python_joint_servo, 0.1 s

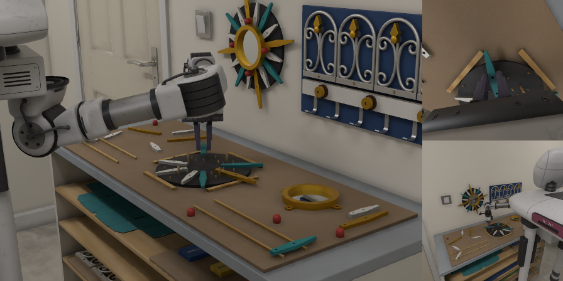R joints 37 102 -88 108 -77 89 7, 688 145 48, -1 -1 -100, 90 -43 0, 18. Torso joints 575. Base. Camera 9 -1400 569, 40 87 -29, 91 -42 -3
arm.servo_j([0.646, 1.786, -1.529, 1.890, -1.350, 1.550, 0.115])
arm.gripper.move(0.018)
torso.move(0.575)
base.move(0.000, 0.000, 0.000)

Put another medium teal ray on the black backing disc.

arm.servo_j([0.647, 1.773, -1.547, 1.897, -1.368, 1.534, 0.118])
arm.gripper.move(0.000)
base.move(0.000, 0.000, -0.001)
